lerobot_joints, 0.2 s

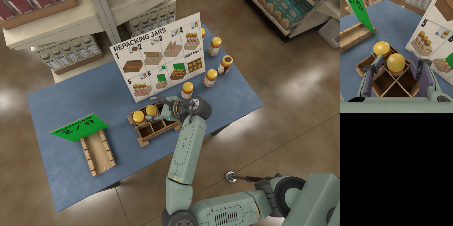R joints -57 100 76 122 124 94 -84, 792 33 121, 70 29 -65, 38 -93 0, 68. Torso joints 592. Base. Camera 563 184 823, 21 -25 -94, -76 -65 0
{"j1.pos": -56.8, "j2.pos": 100.0, "j3.pos": 76.1, "j4.pos": 121.6, "j5.pos": 123.8, "j6.pos": 93.5, "j7.pos": -84.3, "grip.pos": 56, "t1.pos": 591.7, "forward.pos": 0.0, "left.pos": 0.0, "turn_left.pos": 0.0}

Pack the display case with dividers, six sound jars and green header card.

{"j1.pos": -54.9, "j2.pos": 101.8, "j3.pos": 73.4, "j4.pos": 122.6, "j5.pos": 121.6, "j6.pos": 95.0, "j7.pos": -84.4, "grip.pos": 56, "t1.pos": 591.7, "forward.pos": -0.1, "left.pos": 0.0, "turn_left.pos": 0.0}
